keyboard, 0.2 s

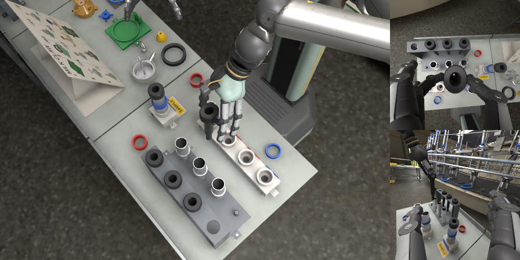R -172 858 712, 4 7 -100, -98 -21 -5, 126, tips 0 -75 145, 23 74 147, 0 74 147, -23 74 147. L -11 864 398, -42 87 -27, -54 0 84, 39, tips 0 30 145, 23 -79 145, 0 -27 146, -23 -78 145. Base. Camera 1256, -5 93 37, 100 6 0

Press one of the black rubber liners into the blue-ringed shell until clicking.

L> f4 w47 e3 x15
